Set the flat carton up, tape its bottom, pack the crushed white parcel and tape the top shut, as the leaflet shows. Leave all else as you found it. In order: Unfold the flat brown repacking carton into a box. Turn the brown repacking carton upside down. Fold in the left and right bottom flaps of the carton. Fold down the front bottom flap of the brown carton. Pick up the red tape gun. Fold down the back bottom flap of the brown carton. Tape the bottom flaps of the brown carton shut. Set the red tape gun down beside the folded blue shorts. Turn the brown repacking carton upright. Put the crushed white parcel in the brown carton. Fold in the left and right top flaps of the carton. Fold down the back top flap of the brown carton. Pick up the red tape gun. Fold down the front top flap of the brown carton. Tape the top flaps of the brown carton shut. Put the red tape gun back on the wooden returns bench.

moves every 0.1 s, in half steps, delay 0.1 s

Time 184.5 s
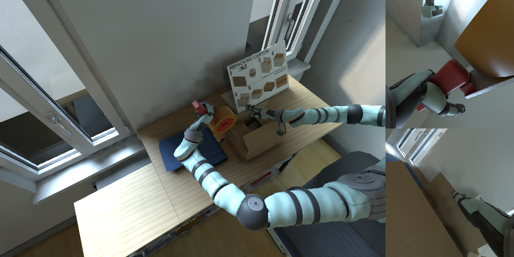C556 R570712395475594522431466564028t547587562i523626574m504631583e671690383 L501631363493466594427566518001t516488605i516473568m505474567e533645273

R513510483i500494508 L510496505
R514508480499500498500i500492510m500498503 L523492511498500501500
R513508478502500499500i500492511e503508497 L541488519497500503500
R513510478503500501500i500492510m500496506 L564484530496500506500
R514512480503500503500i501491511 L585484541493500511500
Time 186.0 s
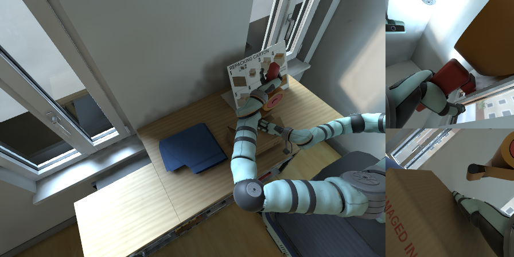C556 R576721383461585535437448558021t546588562i523618584m504625590e678701378 L568629398502483598408539509001t516488605i516473568m505474567e532642283

R507516491i499497503m500504496 L621518558485500523500
R507516491497500497500 L621522558484502525500
R508516493496500495500i499498502 L619528556484502525500
R508514493496500495500t500499501m500501499e498498501 L614532556484500525500
R508514493495500493500t500499501i499497503m500501499 L611542553483500528500t500498500
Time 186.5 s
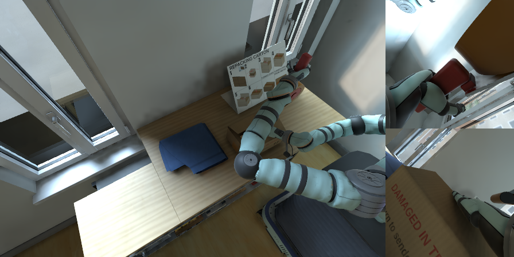C556 R577725381463587534436450559025t547587562i523620582m504629585e679703376 L600637414505495600402519506001t517487605i516473568m505474566e536647307

R506512493493500492500i499497504 L609552552481500530500t499497500e549492597
R508512493492500490500t500500501 L606560550482500532500t498496500e556492594
R508512493492500490500 L603568547480500533500e563482590
R506512493490500489500i499496505m500499501 L598574545479500535500e572472586
R506512493490500489500 L591582543479500535500t501498500e578468580
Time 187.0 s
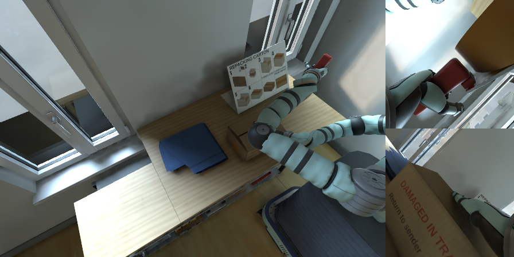C556 R579728379469591528433458561027t547587563i522623579m504631584e679703376 L627655428504512599401491505000t515484605i516473568m505474566e550648333

R504512494490500489500t501500500i500495506m500499500 L582590538478500538500e585466573
R505514496489500487500i500494507 L574596532477500541500t502498500e593462568
R505512496491500488500t502499500m499496503 L564604528475500541500e596466558
R503510497492500490500t500500501m499497502 L553608523475500541500t500499500
R503510497495500491500t501499501i500494507m499496504 L540600517478500538500
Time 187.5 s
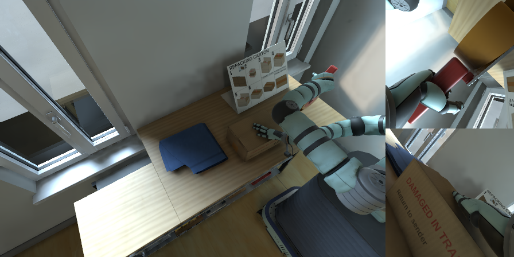C556 R580730378476595521430468564027t546588562i522623579m504632581e678703375 L647683438497531595410458511000t517482605i516473569m505474566e573642351

R502510499495500493500i500493508m499495506 L529584510482500532500
Rt500499501i500492509 L519562506486500525500
Rt502498501m499494508 L510538503491500516500
Rt501499501i500491510 L504516499495498508500
Rt501499502i500490510m499493509
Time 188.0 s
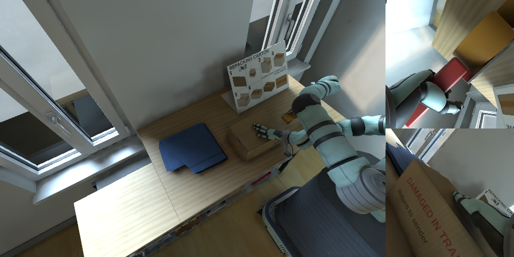C556 R580730378476595520430469564028t547587562i522623578m504632580e678703375 L653701441490540591421441517000t516482605i516472569m505475566e592642358

R501510497i500489511
Ri500488511m499492509 L499496496497500503500
Rt501498502m499493509
Rm499492509
Rm499492509
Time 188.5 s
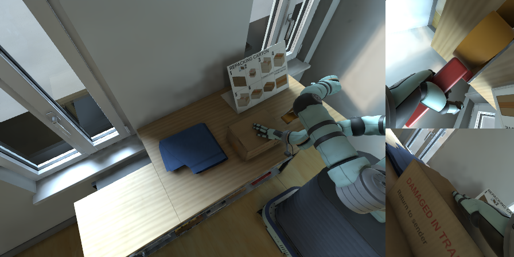C556 R580730378476595521430468564027t547587562i523622579m504632582e678703375 L653702441488540591422440517000t516482605i516472569m505475566e593642359

Ri500489511m499490511
Rt500499501i500488511 L497496497
L494498496
Rt501499501i499488512m499489512
Rt500500501
Ri500487512m499488513
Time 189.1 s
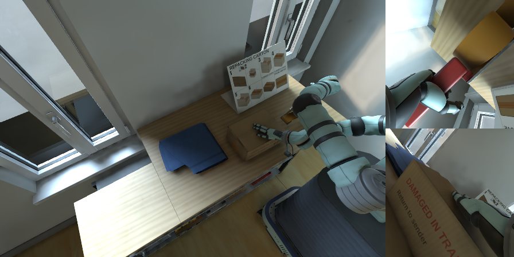C556 R580730378476595521430468564027t547587562i522621580m504631583e678703375 L652702441488540591422440517000t516482605i516472569m505475566e592642359

Ri500487513m499487513
L499496496497500503500
Rm499488513 L495502493495500508500
Rm499487513 L491508493492500514500
L486516490489500521500
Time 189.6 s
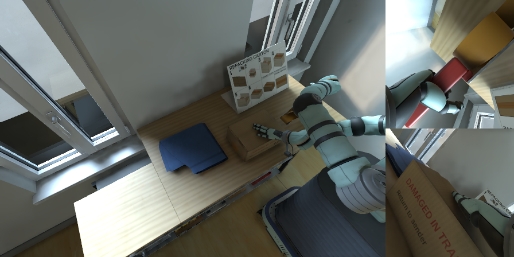C556 R580730378476595521430468564026t547587563i522621581m504631584e678703375 L652702441487541590423439517000t516482605i516472569m505475566e593642359

Rm499488512 L481524488484500527500
Ri500487513m499488512 L475528486484500532500
Rm499487512 L472530483483500534500
Ri500487512 L472524483482498532500
Rt500500499i499484514m499486513 L475518486482498532500t501500500
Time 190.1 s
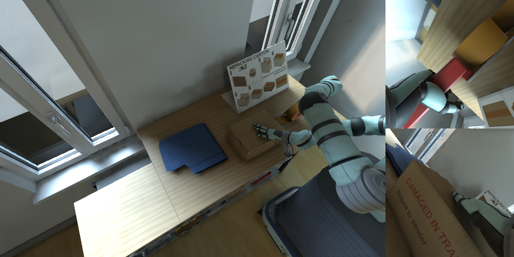C556 R580730378476595521430467564026t547587563i522621581m504630584e678703375 L646710438477547585440424526000t516482605i516472569m505475566e598642360

Rm499485514 L481514488482498532500
Ri500486512 L488512490482496532500
Ri500488511m499485514 L493508492485496529500e545530500
Ri500487511 L493506494486496526500t500498500e539536496
Rm499484514 L494504496491498521500t498497500e533532496
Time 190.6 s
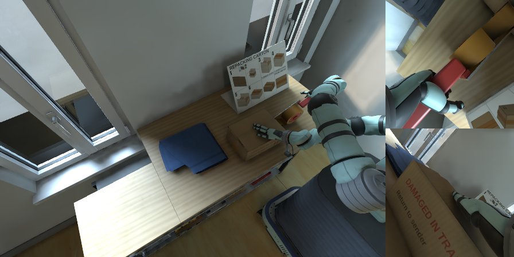C556 R580730378475595522430467564026t547587562i522620581m504630584e678703375 L641715436462550578462415536000t517482605i516472570m505475566e608646360

L496500495492500514500
Rm499484515 Lt499497500
L496496495498500505500t499498500
Ri499487512m499484515 Lt498498500
Rm499483515 Lt496498500
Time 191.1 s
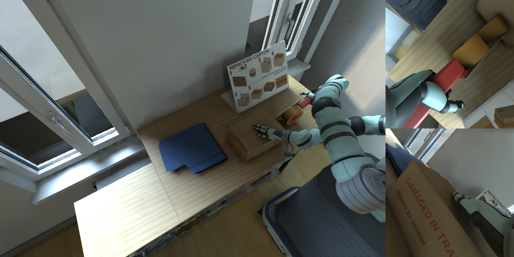C556 R580730378476595521430467564026t547587562i523620581m504630584e678703375 L641717436456550575469413540000t518482606i517471570m505475566e613650360

Lt495497500
Lt495497500
Rm499483515 L494494496498500505500e501508497
L494490496e502510499
Rm499482515 L494484496496502508500e504506499
L494478496495502508500e508498497
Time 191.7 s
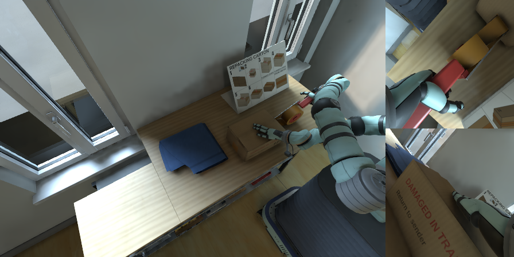C556 R580729378475595522430467564025t547587562i523620582m504629585e678703375 L641716435455549575470413539000t517482606i517471570m505475566e613651360

Ri499488511 L496472495495502508500e508492497
L494468496495502508500t500497500e508488499
L494464496e504482499
Rm499482516 L494464496t498497500e497480499
L494468496500502500500t495496500e487480499
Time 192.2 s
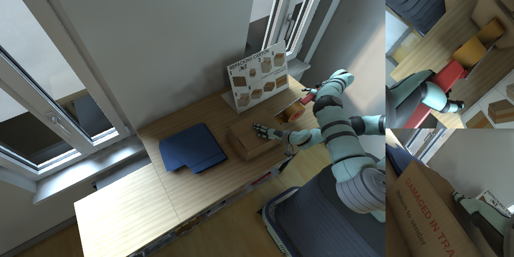C556 R580729378475595522430467564025t547587562i523620582m504629585e678703375 L641709435454549574473413541000t519483606i517471571m505475566e613648360

L497472497505502490500t493496499
L497474497510502481500t491496499
L497478497514502474500
Rm499481516 L499478496515502467500
L494468496517502464500t503497500
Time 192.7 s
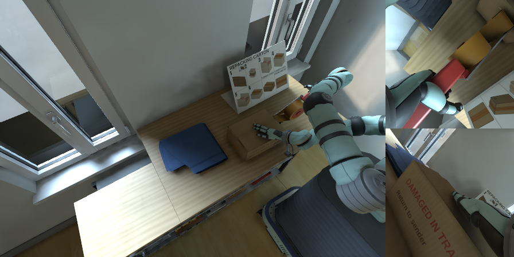C556 R580729378475594522430467564025t547587562i522620582m503629585e678703375 L641703435463549579458415533000t513483605i516471570m505475566e603643360

L489452493520502461500t506497500
L481432488521502458500t508498500
Ri500489511 L472414483522502456500t504498500m499499494
L462400478523502453500t500499500e395488451
L452398473524502450500t494498500e392498440
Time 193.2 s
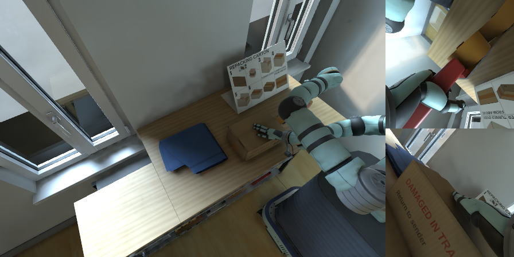C556 R580729378475594522430467564025t547587562i522620582m503629585e678703375 L636687433483543589428433518000t520483605i516471570m504475566e578640354

Ri500489510m500481516 L441406468524500450500e395512428
L433418463525500452500e402526419
Rm500480516 L427428459527500452500e410536412
L422438456526500450500t502498500e420542406
L418448456526500450500t503497500e432540402
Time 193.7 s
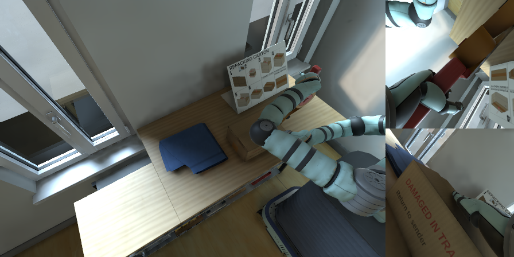C556 R579730378475594522431467564025t547587562i522620582m503629585e678703375 L619664424498525597405469506000t515483606i516472569m504474566e551645334

Rm500480517 L415456455527500452500t503496500e442518400
L412472452527500452500e451474401
Ri501490509 L407482451528500449500t500496500e462458409
L406494447526500450500e476484424
R504516499 L406506447525500452500e483516432
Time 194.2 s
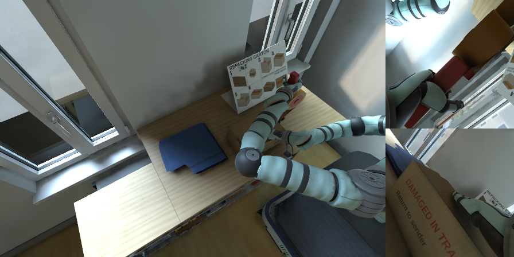C556 R579729378475594522431467564025t547587562i522620582m503629585e678703375 L594656412503500600401513503000t517481606i516473568m504474566e536645308

L409516450523500458500e489524447
L419524455515500467500
Rm501480517 L436528466
L458528477499500498500
L476520487490500514500
